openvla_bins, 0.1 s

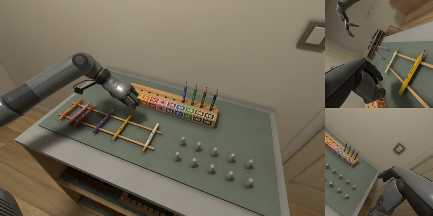R 336 62 291, -5 72 69, 33 -64 69, 96, tips 17 -13 122, 29 106 123, 6 107 125, -18 107 121. L -127 -15 684, 35 51 78, -81 -25 53, 20, tips 17 -28 124, 25 -65 124, 6 -65 125, -13 -40 67. Base. Camera 562, 4 -73 -69

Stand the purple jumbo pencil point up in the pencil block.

128 128 128 128 128 128 255 128 128 128 128 128 128 128 128 128 128 128 128 111 132 127 107 118 132 53 128 128 128 128 128 128 128 128 128 128 128 128 128 128 128
